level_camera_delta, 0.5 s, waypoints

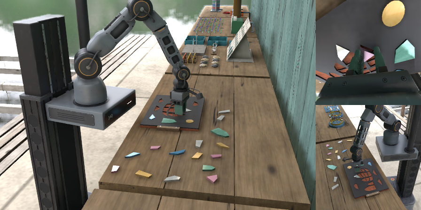R 95 647 1502, -1 100 0, -43 -1 -90, 27. Base. Camera 1506, -1 38 92, 100 2 0

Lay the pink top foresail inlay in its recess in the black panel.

R500510500500500500495 B500500500
